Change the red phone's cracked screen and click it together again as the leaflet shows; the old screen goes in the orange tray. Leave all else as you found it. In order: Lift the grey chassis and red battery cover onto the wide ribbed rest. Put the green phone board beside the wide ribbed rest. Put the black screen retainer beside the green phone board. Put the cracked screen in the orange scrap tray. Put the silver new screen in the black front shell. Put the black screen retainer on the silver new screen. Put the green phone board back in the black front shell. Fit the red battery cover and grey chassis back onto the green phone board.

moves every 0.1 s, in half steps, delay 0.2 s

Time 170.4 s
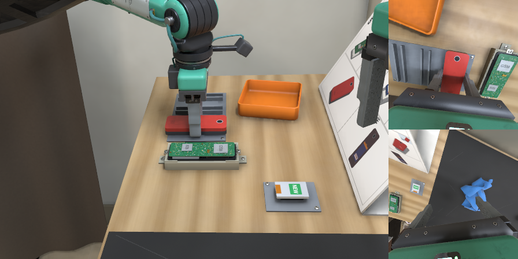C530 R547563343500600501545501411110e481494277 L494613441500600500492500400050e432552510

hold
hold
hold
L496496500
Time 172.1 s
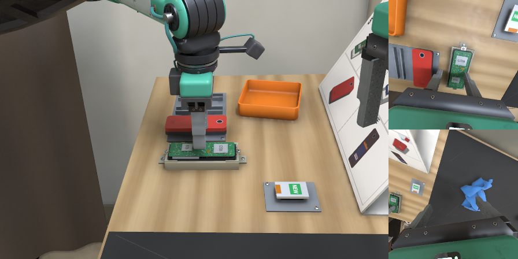C530 R547563343500600501545501411110e481494277 L496605418500600500491500400054e443548496

L498514497
L498508501
hold
hold
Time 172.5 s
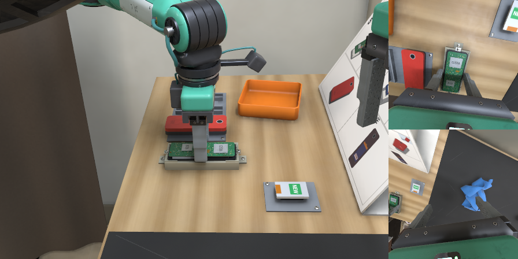C530 R547563343500600501545501411110e481494277 L496609416500600500491500400054e445550493

L498498501500500500460
L498498501500500500460
L496498500500500500460
L497498502500500500490
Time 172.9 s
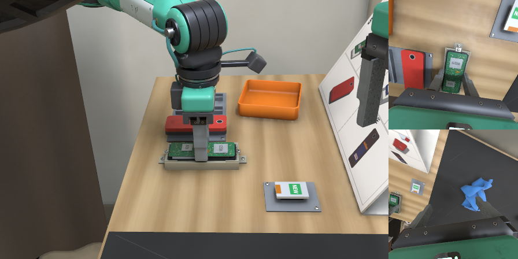C530 R547562343500600501545501411110e481494277 L496609415500600500491500400043e445551493

L498498501500500500490
L498498501500500500490
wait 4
L497488502
L498480504
L498476515
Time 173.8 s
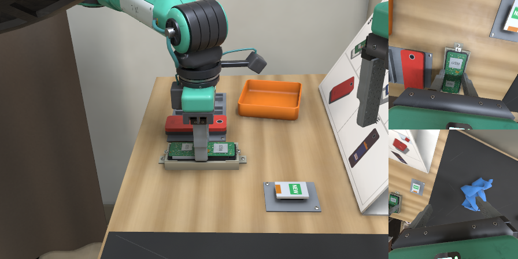C530 R547563343500600501545501411110e481494277 L496609415500600500491500400042e445551493

L496476533
L497482553
L497490569
L495496585
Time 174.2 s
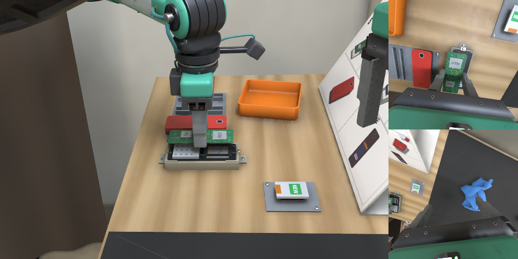C530 R547563343500600501545501411110e481494277 L496605420500600500491500400042e443548496

L495498596
L498498597
L497500593
L496506582
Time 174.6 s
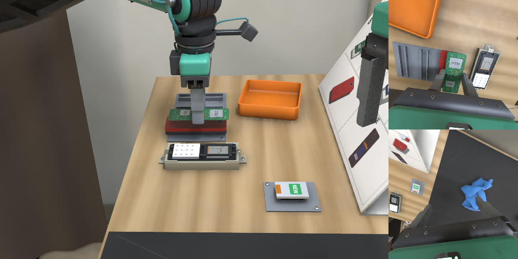C530 R547562343500600501545501411110e481494277 L496604439500600500491500400042e435548508

L496512568
L498522548
L499530529
L498528513
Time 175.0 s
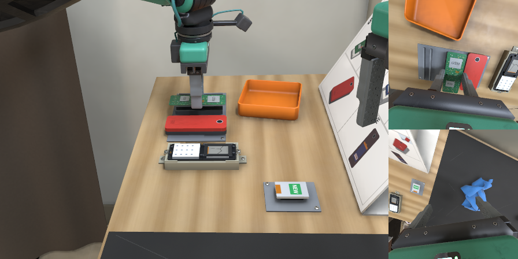C530 R547562343500600501545501411110e481494277 L496606456500600500491500400042e426548517

L498520504
L496510500
hold
L498498501
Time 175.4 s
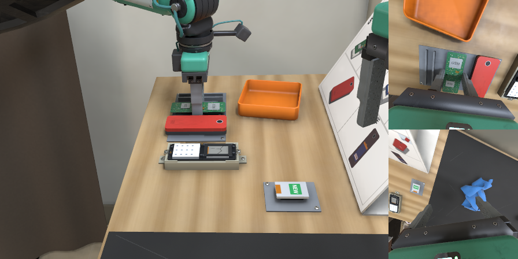C530 R547563343500600501545501411110e481494277 L496612458500600500491500400042e425551518

hold
L498498501500500500510
L497498499
hold
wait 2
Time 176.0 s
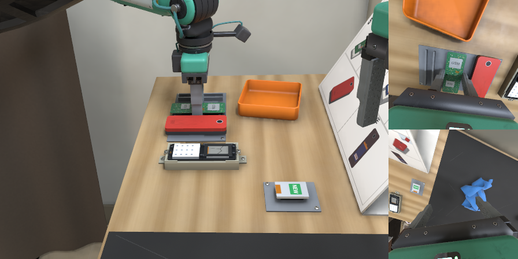C530 R547562343500600501545501411110e481494277 L496612458500600500491500400042e425552518

hold
L498496501
L498490501
L497480499
L498470492
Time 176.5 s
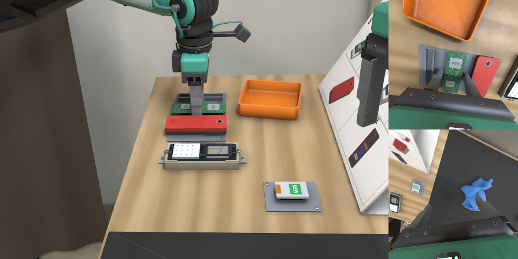C530 R547563343500600501545501411110e481494277 L496612458500600500491500400052e425552518

L500464481
L506470456
L510482435500498500461
L514492419
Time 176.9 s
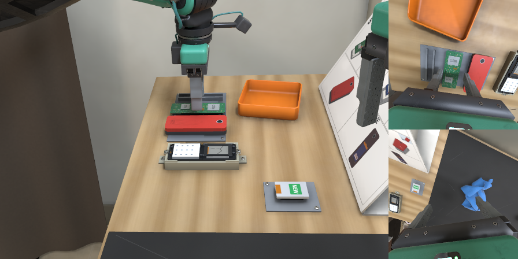C530 R547562343500600500545500411110e481494277 L496606456500600500491500400052e426549517

L515496409
L515498409
L512498416
L510502428
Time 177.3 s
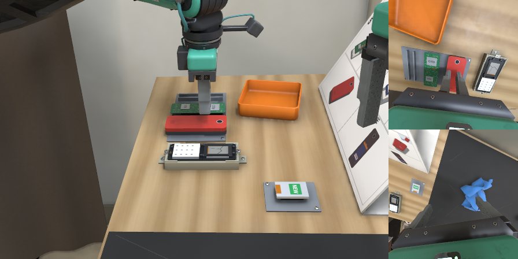C530 R547563343500600500545501411110e481494277 L499604439500600500492500400013e436548507

L510506440
L508514455
L503518470
L501518486
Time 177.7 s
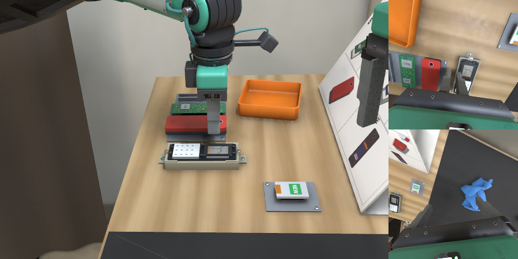C530 R547563343500600501545500411110e481494277 L502605423499600500492500400013e444549495

L498516497
L497510502
hold
hold
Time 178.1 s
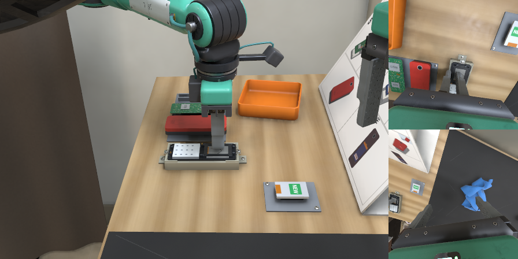C530 R547562343500600501545501411110e481494277 L503609419500600500492500400013e446551492

L498500501500502500487
hold
L497502502502500499500
L497500502
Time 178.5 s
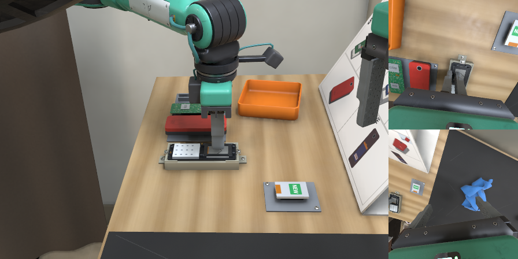C530 R547563343500600501545501411110e481494277 L503609419500600500491500400005e446551492

hold
hold
L497494502
L498484504
L496476512
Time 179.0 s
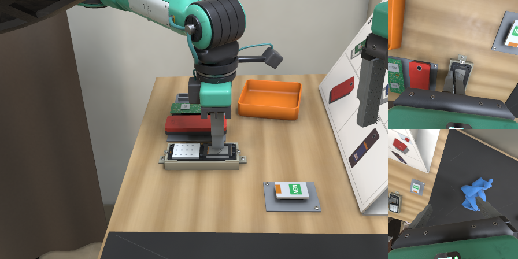C530 R547563343500600501545501411110e481494277 L503609419500600500491500400004e446551492

L494474525
L494482544
L492488561
L491494573
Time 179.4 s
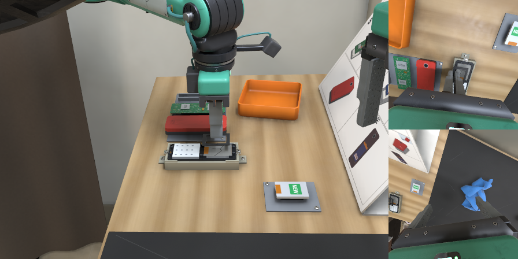C530 R547562343500600501545501411110e481494277 L503605422500600501491501400004e445549494

L489496582
L488498592
L487498599
L488498601498500501500
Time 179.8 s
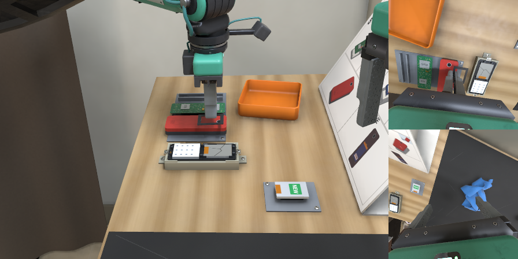C530 R547562343500600501545501411110e481494277 L501604439500600500491500400004e438548505

L489498598
L489498593
L488500584
L490506572
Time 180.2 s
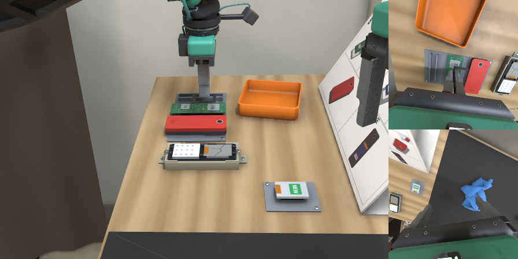C530 R547562343500600501545501411110e481494277 L499604461500600500491500400004e427548517

L493512558
L494520541e486504511
L495526522
L496524509
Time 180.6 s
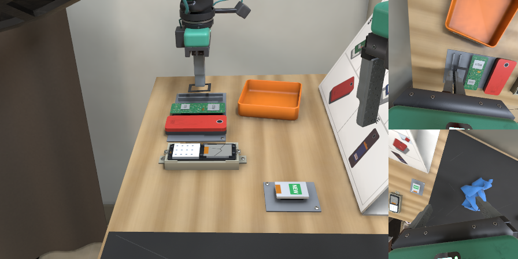C530 R547562343500600501545501411110e481494277 L498606475500600500491500400004e418549523

L498518504
L498508501
hold
hold
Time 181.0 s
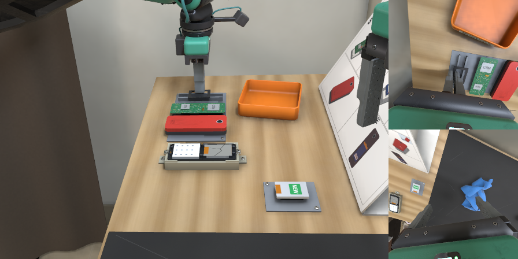C530 R547563343500600501545501411110e481494277 L497611477500600500491500400004e417550524

hold
L497500499500500500510
L497500499500500500509
hold
hold
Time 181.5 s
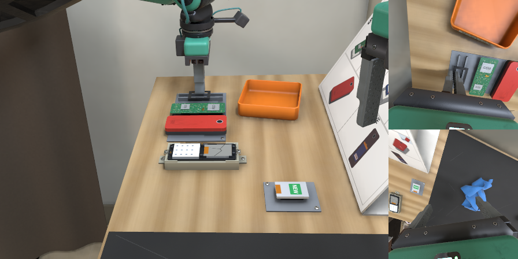C530 R547562343500600501545501411110e481494277 L497612477500600500491500400014e417550524

L498496501
L498488501
L497480499
L497472490
L499466479
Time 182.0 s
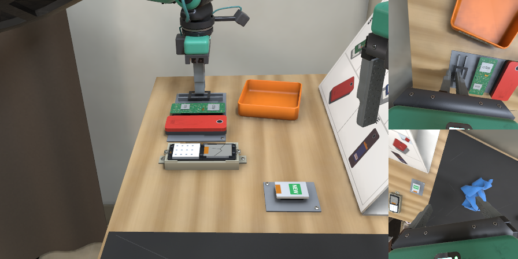C530 R547563343500600501545501411110e481494277 L497610477500600500491500400013e417550524

L504472456
L505484434500500500531
L505494415
L507498407
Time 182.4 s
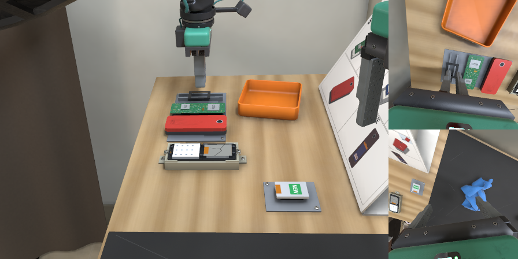C530 R547562343500600500545500411110e481494277 L498605470500600500491500400013e420547523

L507500400
L506500398
L506498401
L506498401
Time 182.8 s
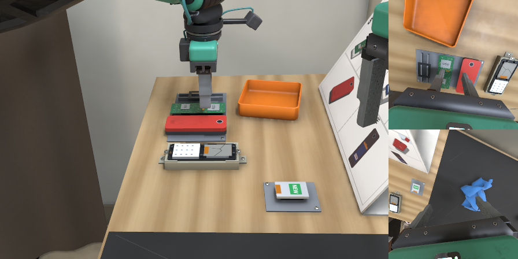C530 R547563343500600500545501411110e481494277 L500604449500600500491500400044e430548513

L505498408
L505500415501500497500
L505502427
L503506440
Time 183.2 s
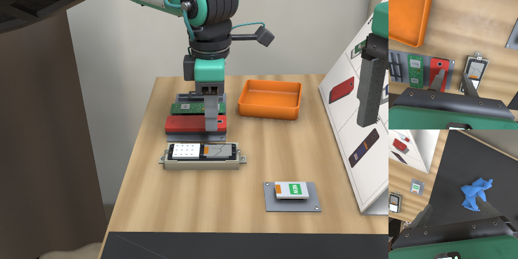C530 R547563343500600501545501411110e481494277 L502604428500600500491500400044e440548501

L502514457
L501520474
L499520487
L498516497
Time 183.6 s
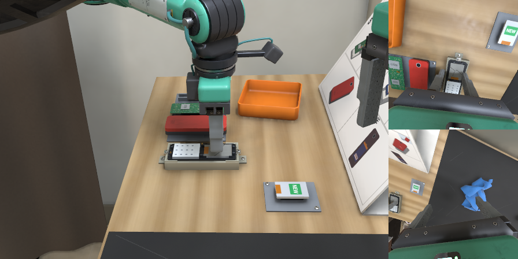C530 R547563343500600501545501411110e481494277 L503607416500600501491501400044e446549491

hold
L497502502
hold
L497500499500500500460
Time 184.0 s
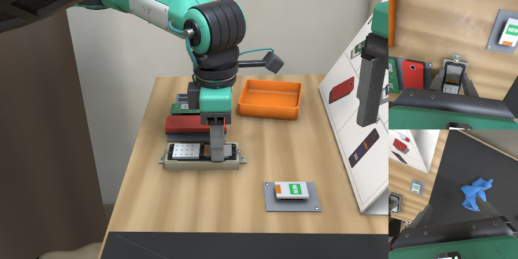C530 R547562343500600501545501411110e481494277 L503610415500600500491500400044e447551490

L497500499500500500460
L497500502500500500464
hold
hold
hold
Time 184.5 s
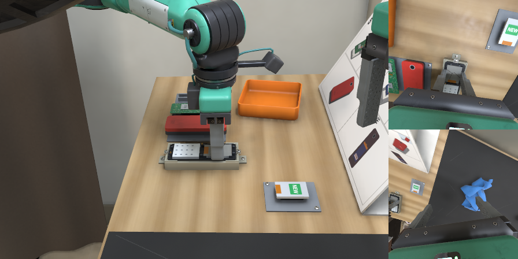C530 R547563343500600501545501411110e481494277 L503610415500600500491500400035e447551490

L498492501
L499482503
L503470510
L509466523
L520474541
L533484559
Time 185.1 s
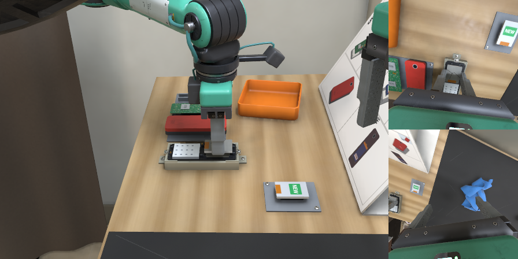C530 R547563343500600501545501411110e481494277 L503607416500600500491500400035e447549490

L544492574
L549496580
L550498587
L550496587
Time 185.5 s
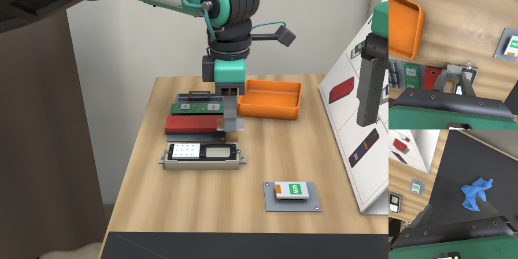C530 R547562343500600501545501411110e481494277 L511603428500600500491500400035e445547494

L549496580
L543496572
L535496563
L530498554
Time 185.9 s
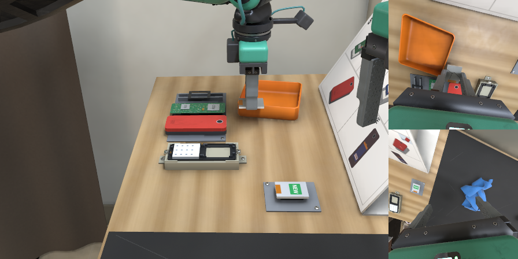C530 R547562343500600501545500411110e481494277 L522603446500600500491500400035e443547496

L524498544
L519498535
L513500525
L507504515
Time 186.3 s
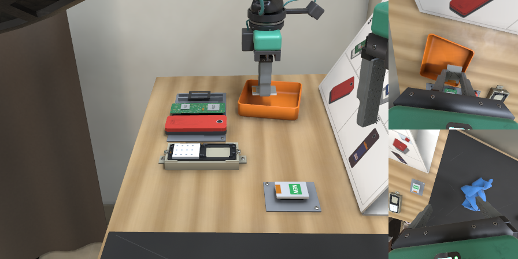C530 R547563343500600501545501411110e481494277 L530603458500600500491500400035e444546495

hold
hold
hold
L497504502
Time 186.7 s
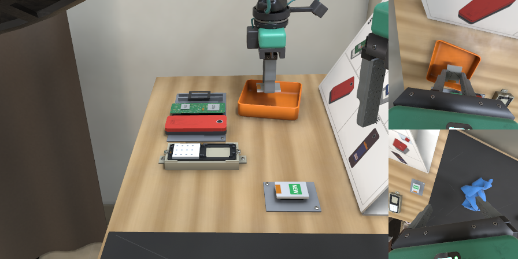C530 R547563343500600501545501411110e481494277 L532604462500600500491500400035e444547495

L497512502
L498520501
L498524501
L497526499
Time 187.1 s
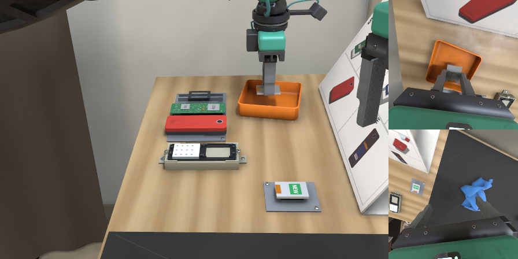C530 R547562343500600501545501411110e481494277 L532606462500600500491500400035e444547495

L496524500
L497518502
L498512501
L497506499
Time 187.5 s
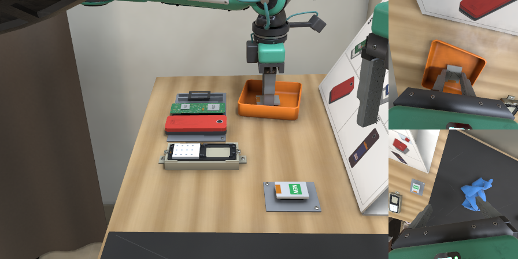C530 R547563343500600501545501411110e481494277 L532612462500600500491500400035e444550494

hold
hold
hold
L498498501500500500510
hold
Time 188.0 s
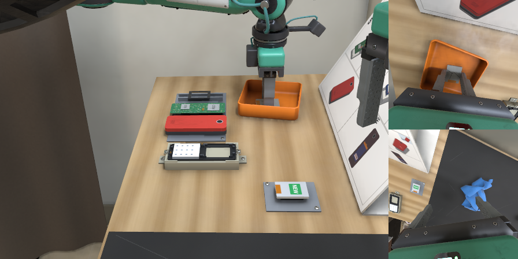C530 R547562343500600501545501411110e481494277 L532613461500600500491500400035e444551494

hold
hold
L496492500
L496484500
L498472501
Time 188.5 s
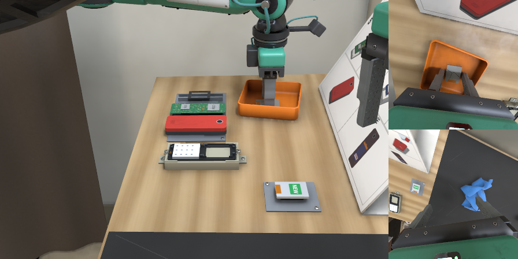C530 R547562343500600501545501411110e481494277 L532613462500600500491500400045e444551494

L497460499
L496456481
L495466454
L495480426
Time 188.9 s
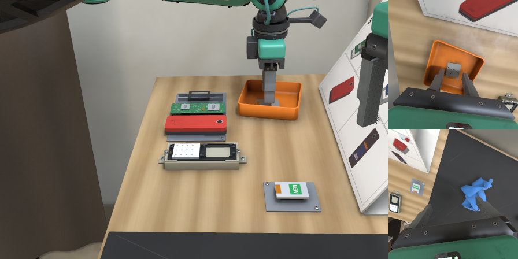C530 R547563343500600501545501411110e481494277 L532608461500600500491500400045e444549494

L494492408
L493496399
L494498396
L494498396
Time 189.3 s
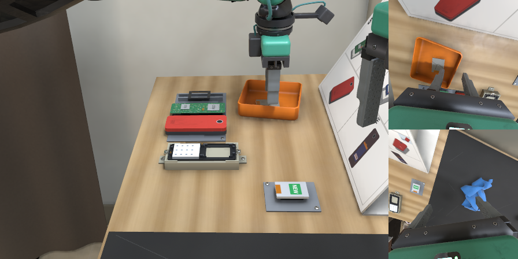C530 R547563343500600501545501411110e481494277 L531603447500600500491500400045e448546489

L493500395
L494500396
L494498396
L492498402
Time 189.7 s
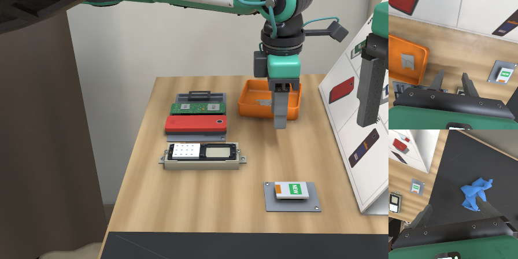C530 R547562343500600501545501411110e481494277 L530603424500600501491501400045e453546476

L494498408
L494500420
L494502431
L495506445
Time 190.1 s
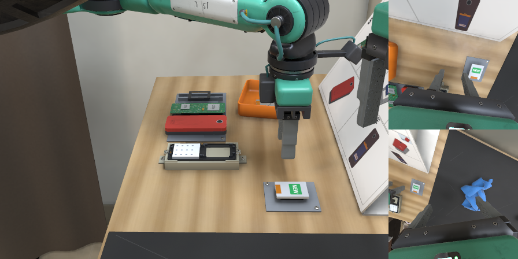C530 R547563343500600501545501411110e481494277 L530603402500600500491500400045e457546460

L496512458
L497516472
L496516486
L496512498
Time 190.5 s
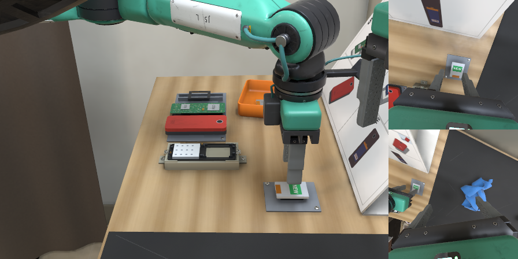C530 R547562343500600501545501411110e481494277 L529605389500600500491500400045e458547450

hold
L498498501
hold
hold
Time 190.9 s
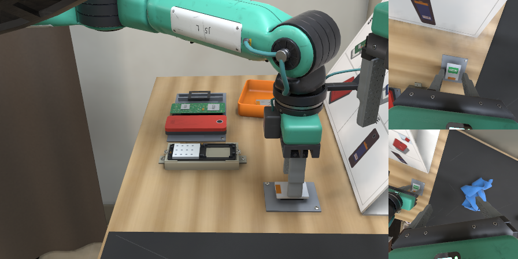C530 R547563343500600501545501411110e481494277 L529608387500600500491500400045e458549448

L495504503
L493510504
L495512503
L497510502
L496506500
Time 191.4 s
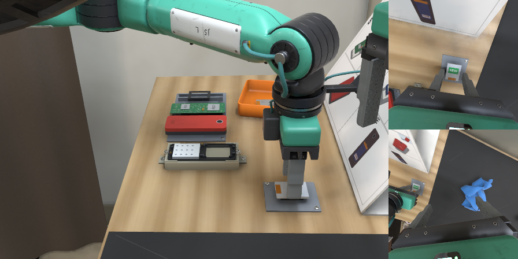C530 R547563343500600501545501411110e481494277 L529609387500600500491500400045e458550449

hold
hold
L498498501500498500460
L498498501500498500460
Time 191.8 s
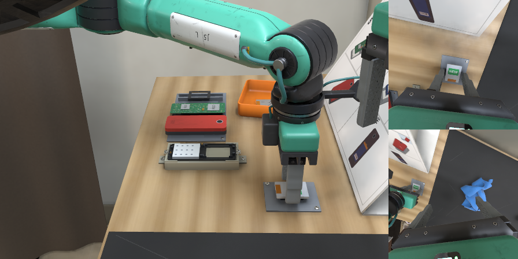C530 R547563343500600501545501411110e481494277 L528611387500600500491500400045e458550449

L497498502500500500460
L497498502500500500490
L497500502500500500485
hold
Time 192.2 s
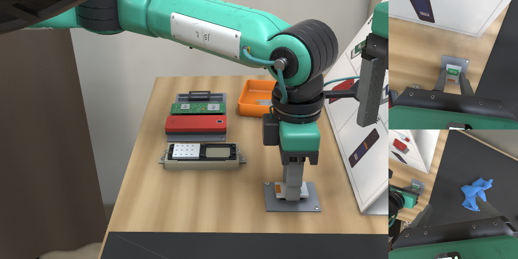C530 R547562343500600501545501411110e481494277 L528611387500600500492500400015e458550449

hold
hold
hold
hold
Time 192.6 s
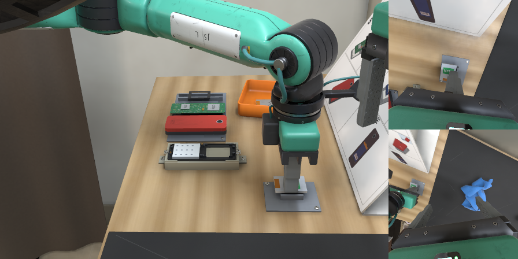C530 R547563343500600501545501411110e481494277 L528611387500600500492500400000e458550449

L498496501497500499500
L498494501493500500500
L497494507491500501500
L497496511490500499500
L498500508493500500500
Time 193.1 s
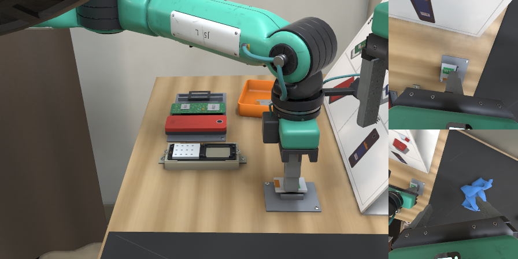C530 R547563343500600501545501411110e481494277 L528610388500600497492497400000e458551450

L498504504
hold
L498500497
L496500493
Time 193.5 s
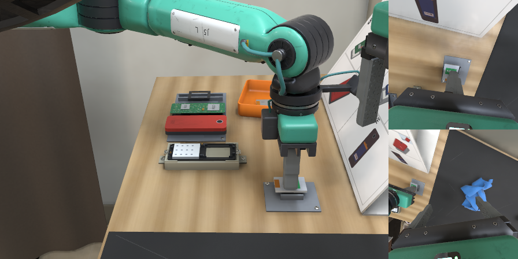C530 R547562343500600501545500411110e481494277 L529611389500600493492493401000e458552453

L497500490
L497500490
L497502490
L495502491
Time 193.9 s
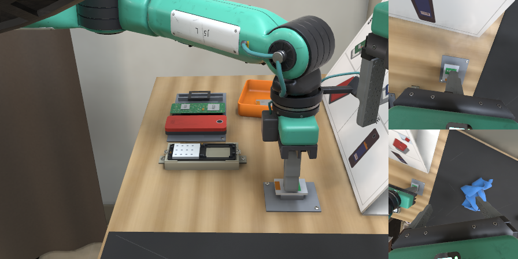C530 R547562343500600501545501411110e481494277 L529611387500600493492493401000e458552452

L496500493
hold
hold
hold
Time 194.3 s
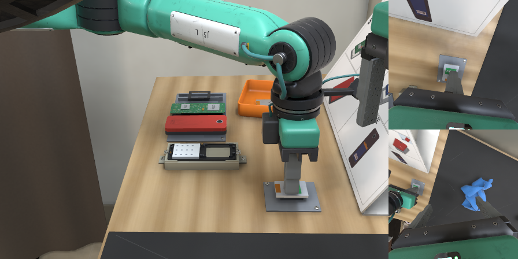C530 R547562343500600501545501411110e481494277 L528611386500600493492493401000e458552451

L497496499
L496492500500500500540
L498490504504500500540
L498488508506500499540
L498490508508502498521
L496494509509502499500
